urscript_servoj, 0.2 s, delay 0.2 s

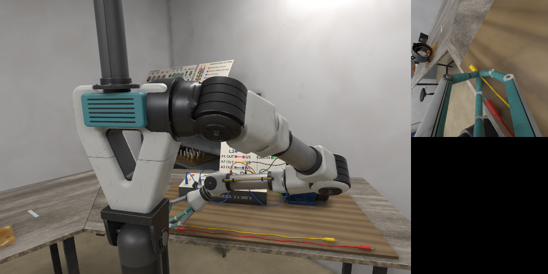R joints 47 46 -92 123 66 -31 155, 353 89 924, -6 77 -63, 5 -63 -78, 1, tips 0 -6 201, 7 2 201, -7 2 201. Torso joints 523. Base. Camera -462 -307 1461, 94 26 -21, 26 -97 -3
servoj([0.8220, 0.8044, -1.6052, 2.1458, 1.1476, -0.5471, 2.7091])
rq_move(254)
set_thumb([0.000, -0.006, 0.201])
set_index([0.007, 0.002, 0.201])
set_middle([-0.007, 0.002, 0.201])
set_torso([0.523])
set_base([0.000, 0.000, 0.0000])

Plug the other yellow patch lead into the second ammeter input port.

servoj([0.8210, 0.8024, -1.6058, 2.1435, 1.1460, -0.5474, 2.7098])
rq_move(231)
set_thumb([0.000, 0.014, 0.192])
set_index([-0.018, -0.010, 0.190])
set_middle([0.017, -0.010, 0.189])
